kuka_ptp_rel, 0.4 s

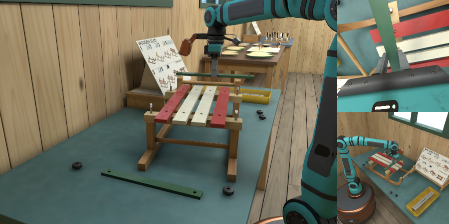R joints 47 -6 104 0 82 -50, 430 -391 240, 0 0 -100, -5 100 0, 29. Camera 275 813 482, 27 -91 -33, -96 -28 0

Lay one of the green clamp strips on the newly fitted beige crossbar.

PTP_REL {A1 -0.73, A2 -0.48, A3 2.33, A4 0.01, A5 -1.85, A6 0.72}
GRIP(0.0)
